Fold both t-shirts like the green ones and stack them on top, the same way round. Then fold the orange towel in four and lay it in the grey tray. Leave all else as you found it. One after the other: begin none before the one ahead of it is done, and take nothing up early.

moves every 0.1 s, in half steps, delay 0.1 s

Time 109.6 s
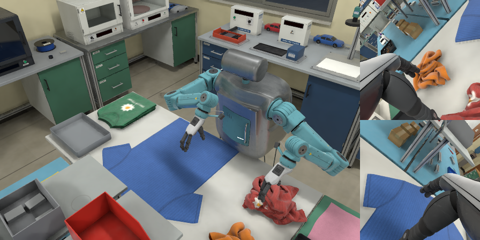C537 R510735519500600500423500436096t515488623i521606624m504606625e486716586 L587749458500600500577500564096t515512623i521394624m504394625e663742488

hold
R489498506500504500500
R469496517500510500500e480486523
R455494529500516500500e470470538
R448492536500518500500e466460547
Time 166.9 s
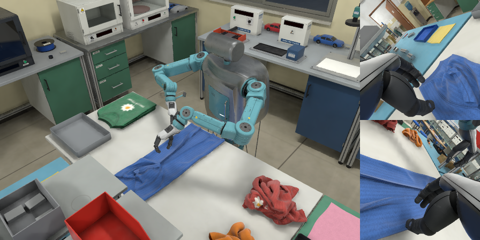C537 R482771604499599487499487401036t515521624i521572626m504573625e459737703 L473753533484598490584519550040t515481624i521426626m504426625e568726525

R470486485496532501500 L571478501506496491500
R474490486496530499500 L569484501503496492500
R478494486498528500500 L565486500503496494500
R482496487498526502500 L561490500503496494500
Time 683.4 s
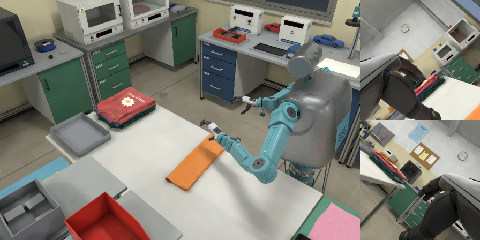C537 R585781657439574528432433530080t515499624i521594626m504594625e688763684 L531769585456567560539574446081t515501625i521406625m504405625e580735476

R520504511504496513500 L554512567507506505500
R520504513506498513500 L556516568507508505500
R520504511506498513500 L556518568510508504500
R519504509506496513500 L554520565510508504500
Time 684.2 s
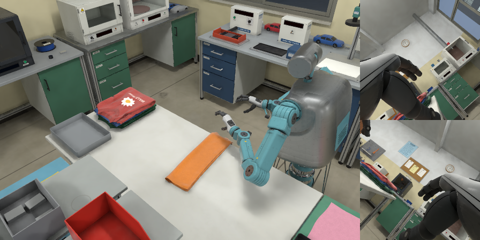C537 R593782661425559530445420522080t515499624i521594626m504594625e701763685 L554775614458556571529583452081t515501625i521406625m504405625e582765495

R516504503504498511500 L547522550505506505500
R514506502505498509500 L543522545506506503500
R512506502503498509500 L542522541506506503500
R512506500503498509500 L540522539506504503500
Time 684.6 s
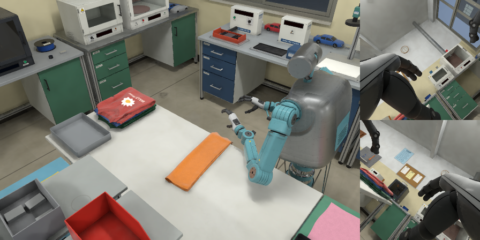C537 R596783662421553530451415518080t515499624i521594626m504594625e705764684 L564779625460551576524586455081t515501625i521406625m504405625e591776505

R512506498503498509500 L537518534506504503500e525524532
R511504498503498507500 L534516530504504503500
R504502499 L520510517
L507504507
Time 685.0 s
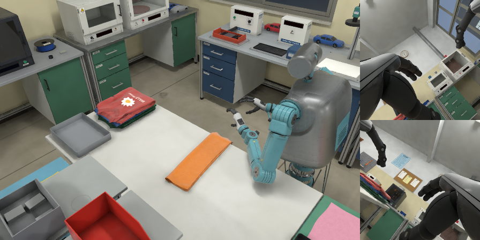C537 R598784662417547530455412516080t515499624i521594626m504594625e708764684 L572783633461547579521588458081t515501625i521406625m504405625e597782512

hold
R500500500
hold
B500498503
B501494509
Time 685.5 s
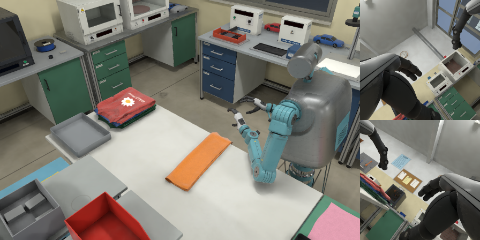C537 R599784662417547530456412515080t515499624i521594626m504594625e708764684 L573784633461547579521588457081t515501625i521406625m504405625e597782512

B502489516
B503484523
B504479530
B505475536
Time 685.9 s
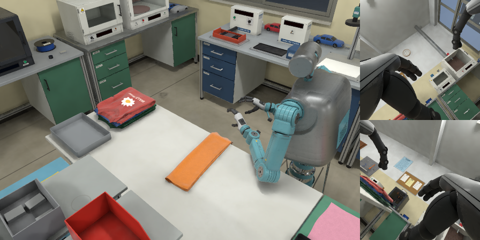C537 R596784662415547525455412513080t515499624i521594626m504594625e705764689 L573784632456547577523588459081t515501625i521406625m504405625e602782513

B506471542
B506467549
B507463554
B509459559
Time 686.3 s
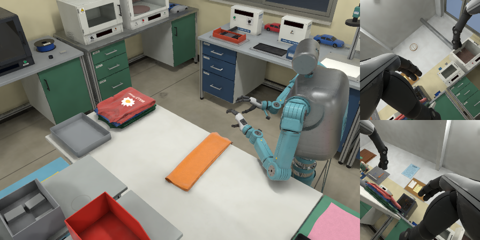C537 R591784663413547514453412507080t515499624i521594626m504594625e696764703 L572784630446547570529588462081t515501625i521406625m504405625e616782515

B510456564
B510453568
B511451571
B512449575
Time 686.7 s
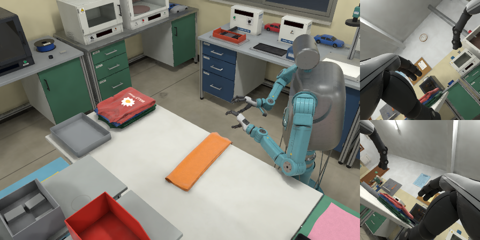C537 R583784663412547496453412497080t515499624i521594626m504594625e678764722 L571784627434547558535588469081t515501625i521406625m504405625e637782523

B512447578
B513446580
B513445582
B513444583
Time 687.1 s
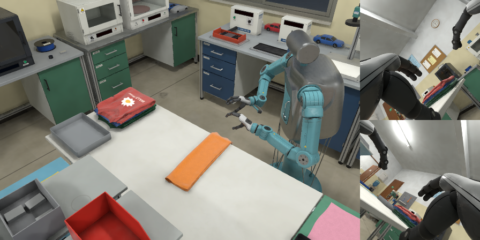C537 R574784660415547475455412486080t515499624i521594626m504594625e652764741 L571784622422547540542588478081t515501625i521406625m504405625e659782537

B513443583
B513443582
B513444582
B513445581
